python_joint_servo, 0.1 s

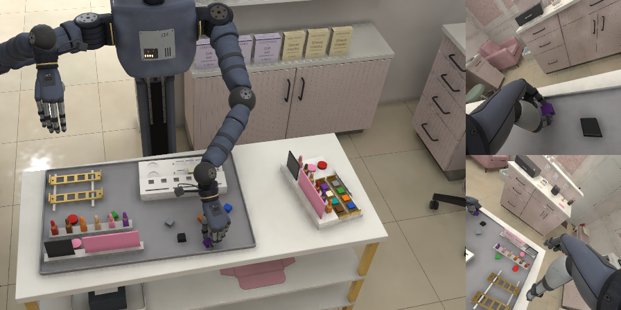R joints 91 66 -53 110 -102 98 -141, 502 -325 409, 0 0 -100, 100 0 0, 96, tips 15 -12 123, 21 106 124, 4 106 125, -13 107 122, -28 104 102. L joints 67 8 -82 47 34 -53 79, 745 69 25, 11 -16 -98, -94 -35 -5, 12, tips 15 -27 124, 15 -64 126, 7 -44 74, -10 -40 66, -22 -39 59. Torso joints 757. Base. Camera 1764 -155 1468, -68 19 -71, 22 97 5
right.servo_j([1.587, 1.145, -0.925, 1.924, -1.782, 1.711, -2.459])
right.gripper.move(0.096)
right.move_thumb(0.015, -0.012, 0.123)
right.move_index(0.021, 0.106, 0.124)
right.move_middle(0.004, 0.106, 0.125)
right.move_ring(-0.013, 0.107, 0.122)
right.move_little(-0.028, 0.104, 0.102)
left.servo_j([1.170, 0.143, -1.437, 0.814, 0.589, -0.918, 1.381])
left.gripper.move(0.012)
left.move_thumb(0.015, -0.027, 0.124)
left.move_index(0.015, -0.064, 0.126)
left.move_middle(0.007, -0.044, 0.074)
left.move_ring(-0.010, -0.040, 0.066)
left.move_little(-0.022, -0.039, 0.059)
torso.move(0.757)
base.move(0.000, 0.000, 0.000)

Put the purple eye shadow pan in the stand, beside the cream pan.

left.servo_j([1.179, 0.153, -1.431, 0.837, 0.593, -0.937, 1.379])
left.gripper.move(0.007)
left.move_thumb(0.015, -0.030, 0.124)
left.move_index(0.016, -0.060, 0.125)
left.move_middle(0.006, -0.044, 0.075)
left.move_ring(-0.010, -0.040, 0.065)
left.move_little(-0.022, -0.040, 0.059)
